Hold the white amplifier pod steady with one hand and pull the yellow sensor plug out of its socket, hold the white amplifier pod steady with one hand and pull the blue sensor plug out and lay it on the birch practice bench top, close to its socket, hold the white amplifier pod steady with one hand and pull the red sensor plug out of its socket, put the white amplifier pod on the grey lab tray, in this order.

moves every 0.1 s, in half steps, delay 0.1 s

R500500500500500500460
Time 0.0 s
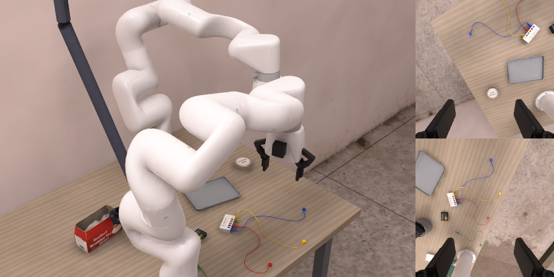C533 R550734567499600503589502455089e476663488 L548739643505600496404504471089e445665682

R498502502500498500460 L498504496502498498500
R498506504500494502460 L491510491504494496500
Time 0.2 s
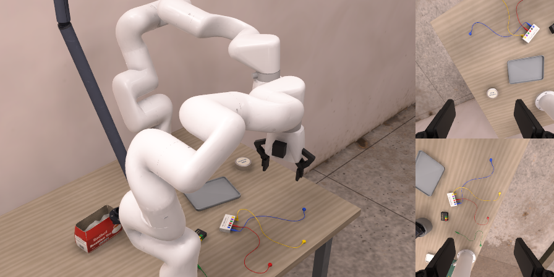C533 R550734567499600503589502455089e476663488 L548739643505600496404504471089e445665682

R495514507503486506460 L480524480509488491500
R491524511505478510460 L469536467515480487500
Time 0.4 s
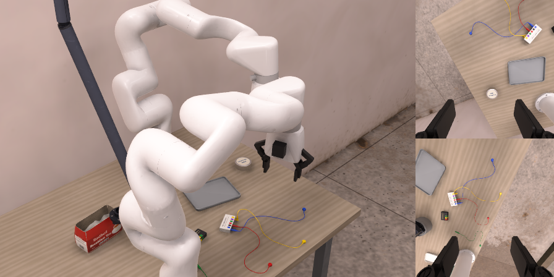C533 R550735567498600503591503458077e477663488 L547740642507600498405506468089e444666682

R486534517507468513460 L457552452520472480500
R484542520507462515460 L451558444522468474500
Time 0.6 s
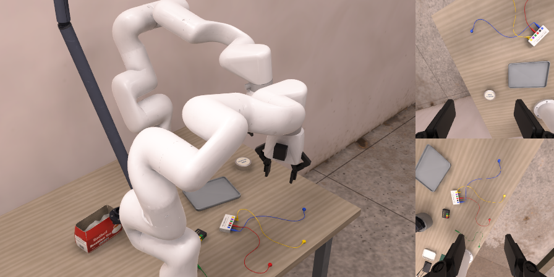C533 R549737568494600505594507466059e478663489 L543744638512599505409513462089e442666682

R484546522512458517460 L444566439522468472500
R482546524514456519500 L444568439517468470500
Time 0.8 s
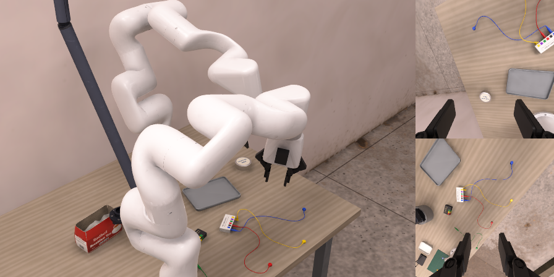C533 R547742571487599506597514480041e480663491 L538751632520597514416525453089e439666680

R480552526516452519500 L444568439513468469500
R478554528520450518500 L442568437509470467500
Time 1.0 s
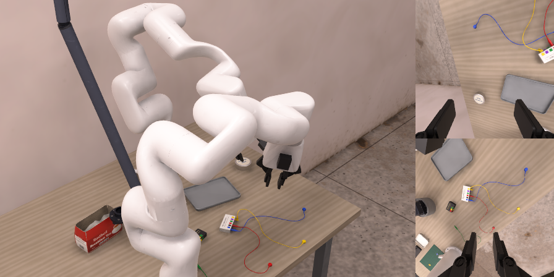C533 R545747573479597509598521497023e482662494 L532757626528593523425536445089e438666678

R476558528524448520500 L444566435501474466500
R477560530528446522500 L444568437495476464500
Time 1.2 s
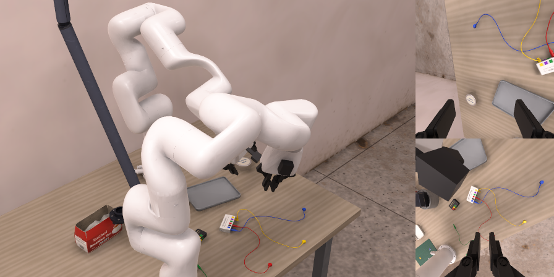C533 R542754577469594512594528521015e486663501 L525766617539587529438548438089e440664671

R475562534532444521500 L446564439485478465500
R475566534536442521500 L446562439477482466500
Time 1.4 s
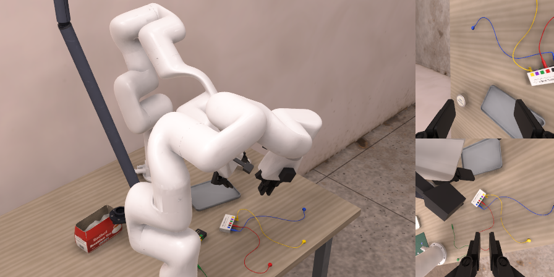C533 R540759579462591513587531537015e488663504 L521771613545584530447552433089e441664669

R475568534540442518500 L453556442467484469500
R475566532542446518500 L457552450459488472500
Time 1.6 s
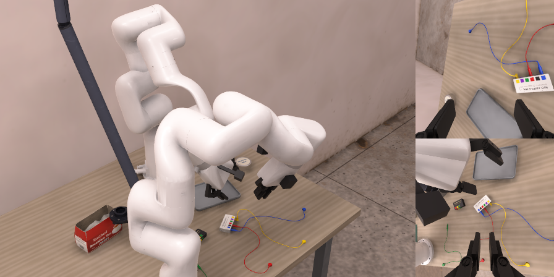C533 R538765583452586516575531558015e491664511 L516777606553581526458552425089e443663665

R477558530542452516500 L468540457454492476500
R478554528537458515500 L473534466452496482500e501500494
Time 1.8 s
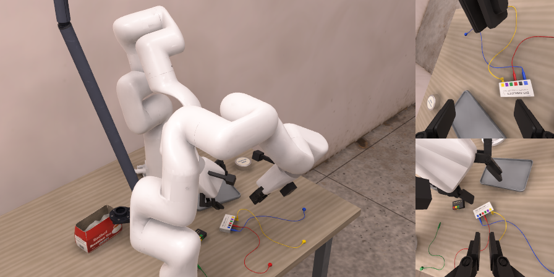C533 R535772586444581518561525575015e495666519 L511782602560578516466544417089e444663662

R480550526535464513500 L479524470449498487500
R484544524535468513500 L482520476449498491500
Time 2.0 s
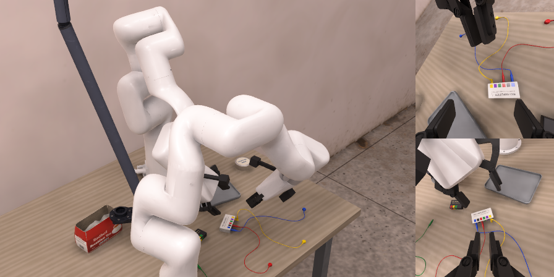C533 R533777589437575520548518586015e499669524 L509785598565576504469531410089e445663661

R487536517531474511500 L486514481455500494500
R489528513523482508500 L491512489466500497500
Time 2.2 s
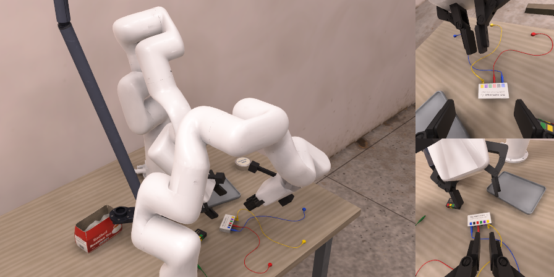C533 R531783592431569521535507593015e505674531 L507788595567573489470512405089e444663660

R495516510514490503500 L495506492476500500500
R495512507508494501500 L497502494484500499500
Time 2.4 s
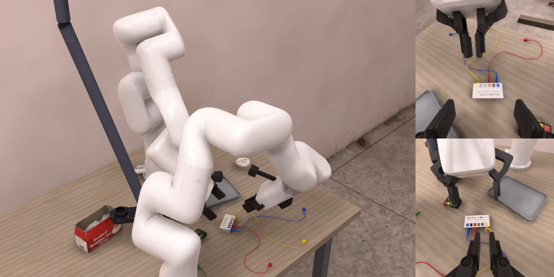C533 R530784593429567522532503595015e506675532 L506788595568572483470505405089e445663659

R500506502506496501500 L500500498492500499500
hold
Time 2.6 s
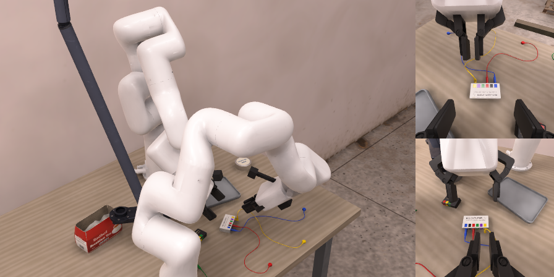C533 R530785593428566522530501595015e507676533 L506788594568571479470501404089e445663659

R500500500
hold
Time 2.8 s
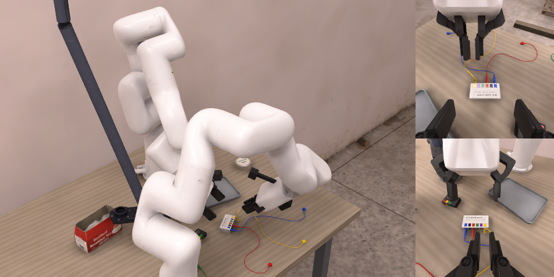C533 R530785593428565522529500596015e508676533 L506789594568571479470500404089e445663659

hold
L504506498500500500496
L510516495
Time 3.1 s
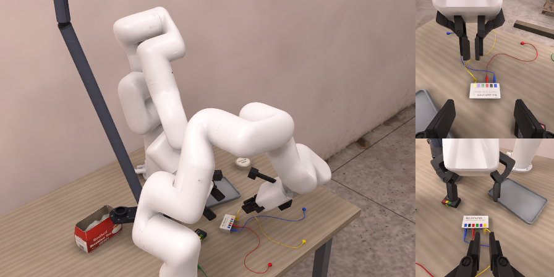C533 R530785593428565522529500596015e507676533 L506789594568571479470500405089e445663659

L516526495
L520532494
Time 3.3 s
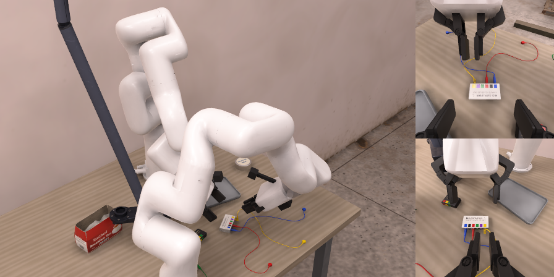C533 R530785593428565522529500596015e507676533 L507790594568571479470500405088e448663657

L520534496
L518532494
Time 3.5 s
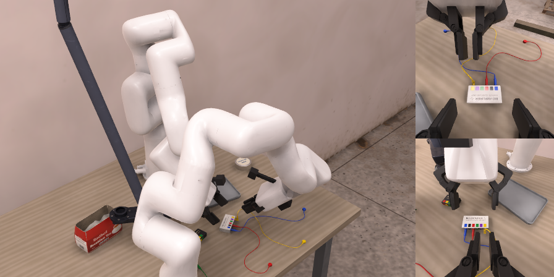C533 R530785593428565522529500596015e507676533 L509793593567571479470500405085e454663654

L514526495
L510520497
